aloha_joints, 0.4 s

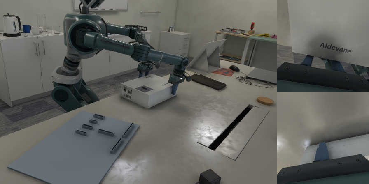R joints 84 28 -100 59 -82 77 78, 576 -207 43, -7 9 -99, -74 -67 -1, 0. L joints 85 7 -102 87 89 -83 32, 408 -19 49, -8 9 -99, -74 -67 0, 49. Torso joints 330. Base. Camera 181 -1443 578, 13 91 -40, 99 -11 7
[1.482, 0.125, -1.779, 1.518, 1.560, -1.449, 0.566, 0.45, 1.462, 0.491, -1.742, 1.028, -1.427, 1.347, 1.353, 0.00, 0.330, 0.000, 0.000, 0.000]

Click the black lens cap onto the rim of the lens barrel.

[1.472, 0.138, -1.779, 1.534, 1.525, -1.410, 0.575, 0.36, 1.460, 0.488, -1.742, 1.025, -1.427, 1.347, 1.352, 0.00, 0.330, 0.000, 0.000, 0.000]
